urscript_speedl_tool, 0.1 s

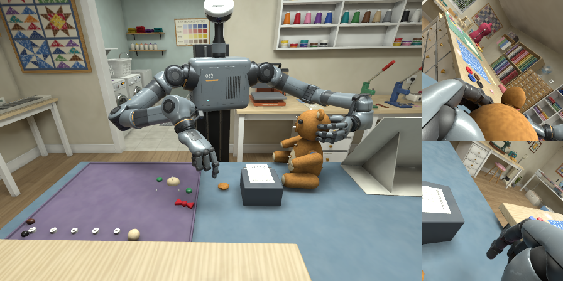R -26 354 546, 7 99 -8, 60 -11 -79, 36, tips 17 11 124, 27 82 125, 6 44 75, -13 41 66. L 367 254 675, -99 1 15, 14 -2 99, 96, tips 17 20 119, 28 -93 126, 6 -98 126, -17 -92 122. Base. Camera 469, -1 42 91, 100 2 0

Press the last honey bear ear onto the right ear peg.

speedl(in_tool([0.000, 0.000, 0.000, 0.00, 0.00, 0.00]), a=5) # right
rq_move(160) # right
set_thumb([0.000, 0.000, 0.000]) # right
set_index([0.000, 0.000, 0.000]) # right
set_middle([0.000, 0.000, 0.000]) # right
set_ring([0.000, 0.000, 0.000]) # right
speedl(in_tool([0.000, 0.000, 0.000, 0.00, 0.00, 0.00]), a=5) # left
rq_move(32) # left
set_thumb([0.000, 0.000, 0.000]) # left
set_index([0.000, 0.000, 0.000]) # left
set_middle([0.000, 0.000, 0.000]) # left
set_ring([0.000, 0.000, 0.000]) # left
set_base([0.000, 0.000, 0.00])
